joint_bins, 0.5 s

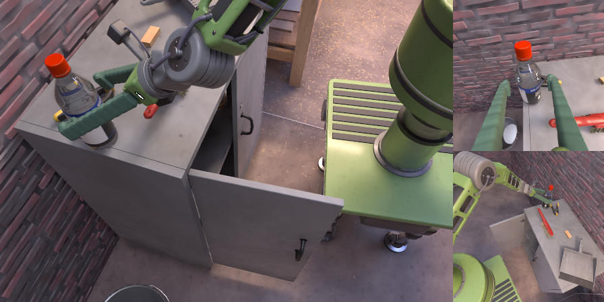R joints 59 60 78 -100 31 -54, 377 -830 1033, -11 -81 -58, -99 13 0, 112. Torso joints 116. Camera 756 -458 1550, -52 -13 -85, -18 98 -4

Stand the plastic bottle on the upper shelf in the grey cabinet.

133 143 107 135 124 116 205 128
